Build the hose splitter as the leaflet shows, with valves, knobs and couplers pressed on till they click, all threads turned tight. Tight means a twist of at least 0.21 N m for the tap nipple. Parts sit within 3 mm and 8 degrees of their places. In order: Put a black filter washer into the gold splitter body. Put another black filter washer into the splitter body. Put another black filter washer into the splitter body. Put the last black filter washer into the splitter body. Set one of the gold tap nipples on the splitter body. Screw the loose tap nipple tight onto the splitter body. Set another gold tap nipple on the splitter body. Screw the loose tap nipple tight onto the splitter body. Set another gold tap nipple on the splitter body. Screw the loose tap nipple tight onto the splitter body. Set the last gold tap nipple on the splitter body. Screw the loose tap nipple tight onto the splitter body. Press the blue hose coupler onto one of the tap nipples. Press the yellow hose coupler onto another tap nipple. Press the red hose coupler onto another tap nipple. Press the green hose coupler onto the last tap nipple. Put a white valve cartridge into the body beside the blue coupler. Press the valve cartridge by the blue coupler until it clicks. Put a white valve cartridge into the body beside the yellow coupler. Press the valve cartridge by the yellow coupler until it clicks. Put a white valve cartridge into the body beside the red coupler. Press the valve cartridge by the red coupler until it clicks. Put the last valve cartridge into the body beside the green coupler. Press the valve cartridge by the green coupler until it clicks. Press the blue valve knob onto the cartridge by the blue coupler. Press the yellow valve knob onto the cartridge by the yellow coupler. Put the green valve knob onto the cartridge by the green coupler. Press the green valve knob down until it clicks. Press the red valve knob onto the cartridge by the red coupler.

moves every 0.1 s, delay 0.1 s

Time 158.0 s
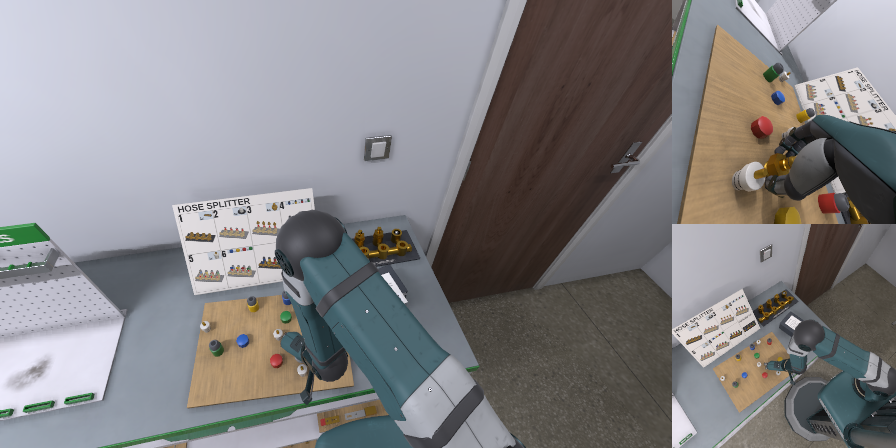C547 R476726340506598522420491559030t515525625i524569625m506570625e493588321

Rt503529489i498485496m500485494
Rm500484494
hold
hold
hold
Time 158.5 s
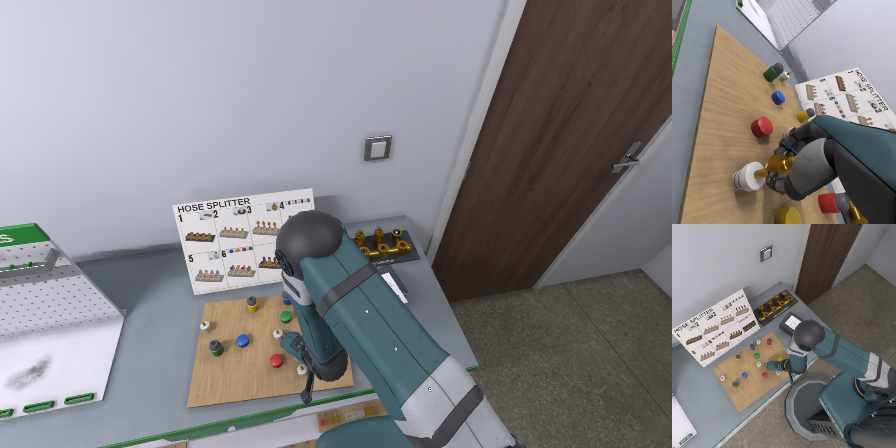C547 R476726340506597522420491559024t516529624i524567625m507569625e493588321

R500486500
R500470500
R500456500
R502449502500501500500
R507448509500503500500t503529489i498486496m499483494
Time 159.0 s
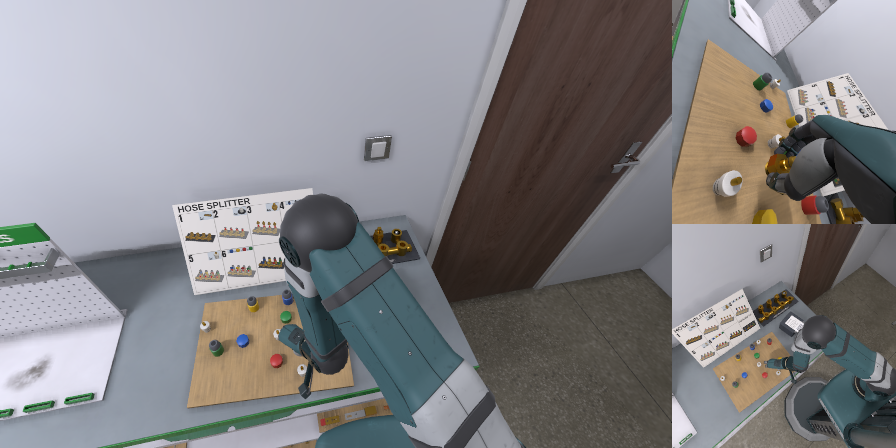C547 R476713340505597522420491559024t516529624i524567625m507569625e496578317

R514453518500506500500t503533486i497484495m499481492
R523469529500510500500t504536483i497482494m499480491
R529485539500512500500t504538482i497481494m499479491
R533497545500513499500
R535502547500513499500
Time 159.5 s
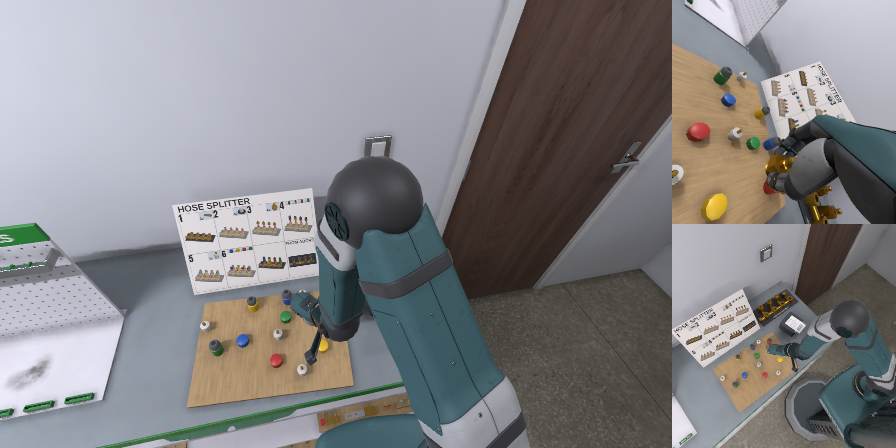C547 R485696353508598521430491571023t515529624i524566625m507568625e511560311

R536504546500513500500
R536504546501512500500
R536504546501512500500
R536504546500511500500
R536505545500510500500
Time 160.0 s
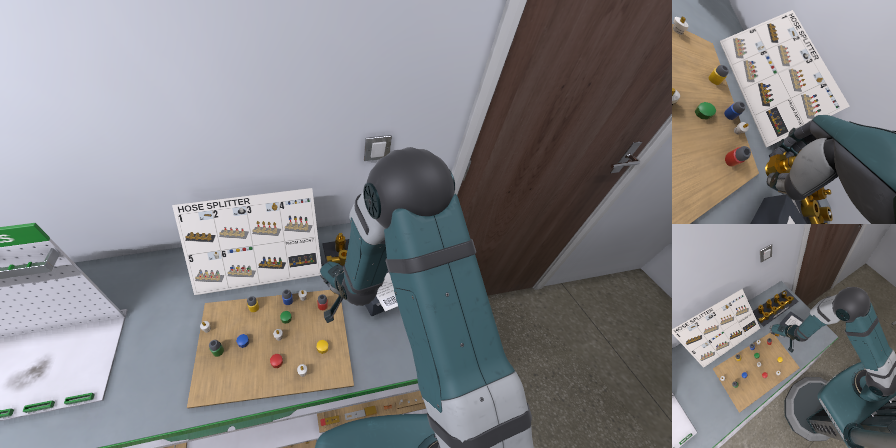C547 R505698379513598517449492585023t515529624i524566625m507568625e524564322

R536504545501510500500
R537504545501509500500
R537504546500509499500
R536504545500508500500
R535504545501508500500
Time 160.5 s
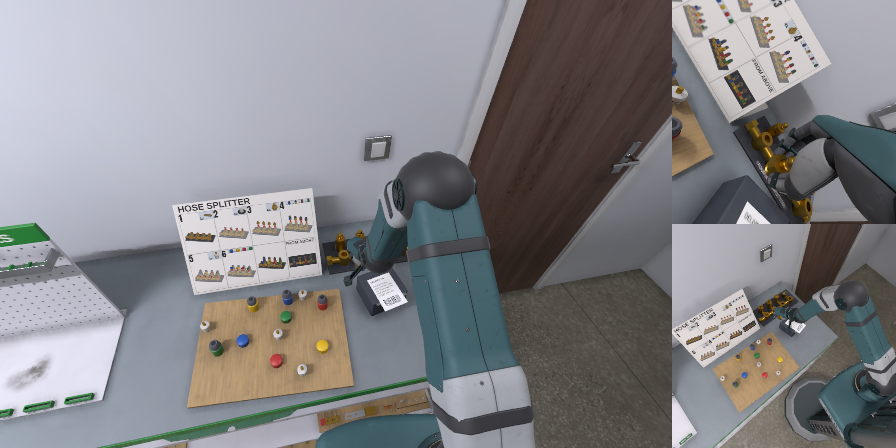C547 R521700399516598515462492592023t515529624i524566625m507568625e532570328

R535504545501507500500
R536504545501507500500
R535504544501507500500
R535504544501506500500t506538481i497482493
R534504544501505500500
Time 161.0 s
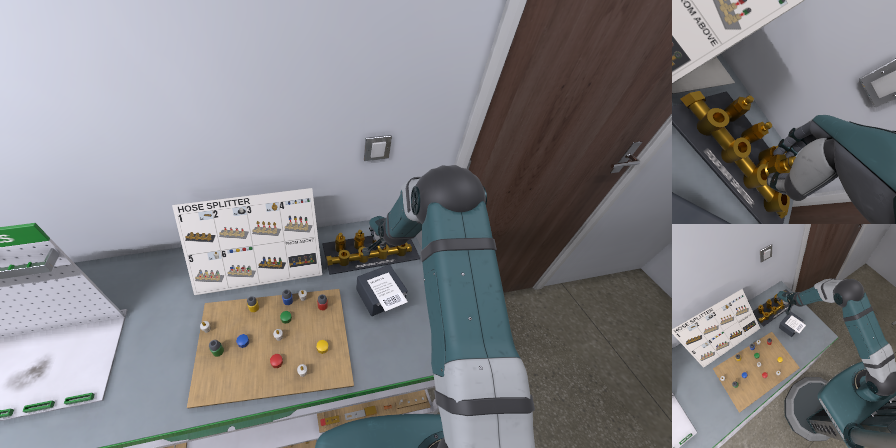C547 R540703425518598513475492597023t515529624i525566625m507568625e543583337

R534504544501505500500
R533507543500505500500
R530511539501504500500
R521519526501503500500
R510523513
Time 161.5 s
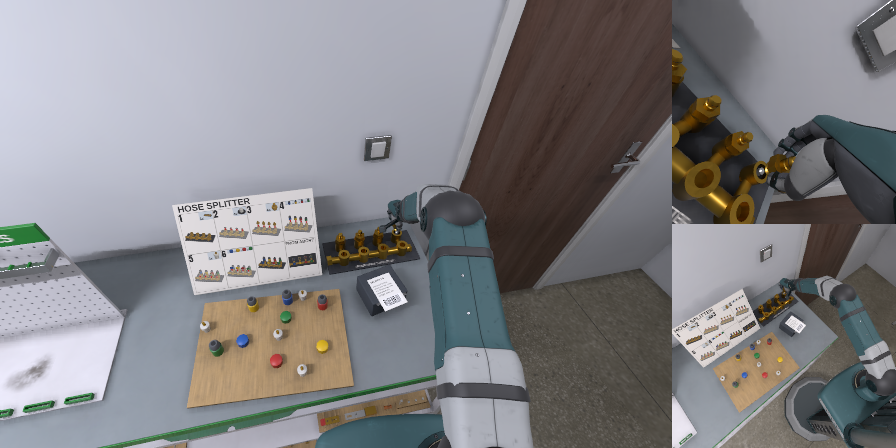C547 R556708444519598511484492598023t516530624i525566625m507568625e549602343

R503516504
hold
hold
hold
hold
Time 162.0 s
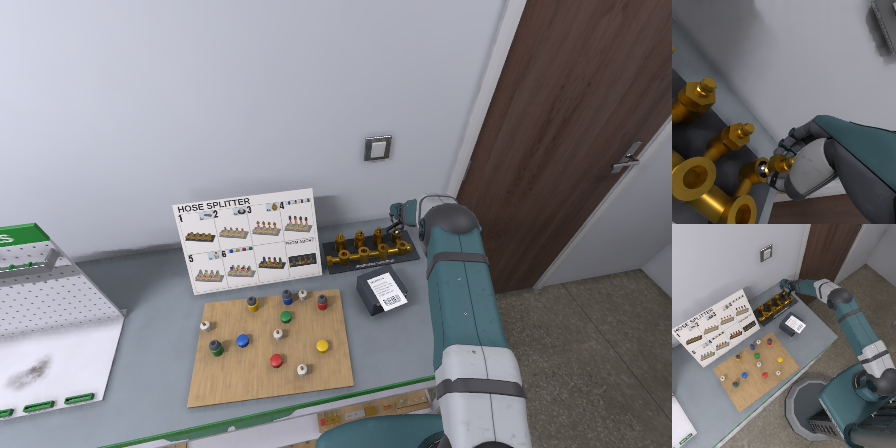C547 R557712446519598512484491598023t516530624i525566625m507568625e550606344

hold
R500500500
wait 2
R499506501
R497511501
R497512501
R499509500
R500505500t505535484i496483494
